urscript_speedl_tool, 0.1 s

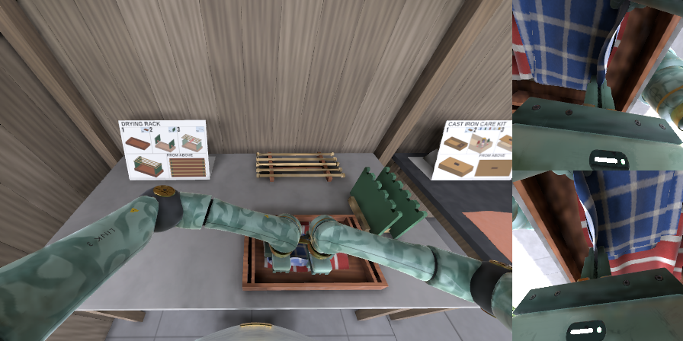R 180 623 199, 0 100 -1, 0 1 100, 3. L 70 620 203, -1 100 0, -1 0 -100, 3. Base. Head 0 44. Camera 666, 0 69 72, 100 0 0

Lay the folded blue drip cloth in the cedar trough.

speedl(in_tool([0.000, 0.000, 0.000, 0.00, 0.00, 0.00]), a=5) # right
rq_move(199) # right
speedl(in_tool([-0.003, 0.000, 0.002, 0.00, 0.00, 0.00]), a=5) # left
rq_move(199) # left
set_base([0.000, 0.000, 0.00])
set_head([0.00, 0.00])
